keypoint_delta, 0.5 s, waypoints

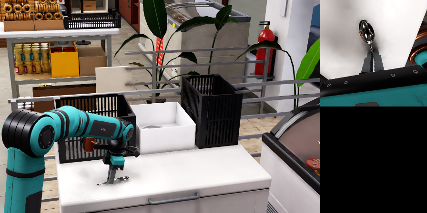R -177 961 1546, -19 98 -7, 37 0 -93, 6. Camera 1756, 1 38 93, 100 -3 0

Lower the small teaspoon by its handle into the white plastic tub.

R539438545502499496498499504
